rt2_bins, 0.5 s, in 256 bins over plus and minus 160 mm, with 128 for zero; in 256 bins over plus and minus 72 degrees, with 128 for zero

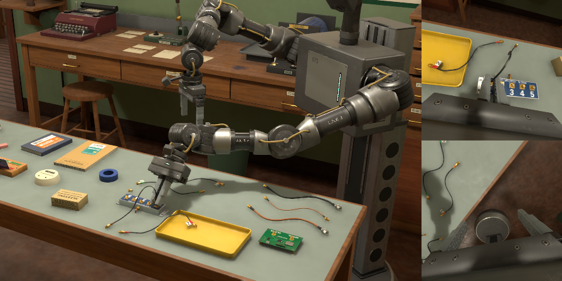R 577 -124 152, 0 0 -100, 0 -100 0, 110. L 818 161 38, 58 36 -73, 53 -84 1, 7. Camera 1332 1505 849, -42 -82 -40, -89 45 2

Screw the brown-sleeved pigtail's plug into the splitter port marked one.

0 128 128 128 128 128 128 0 128 128 129 129 128 51 255
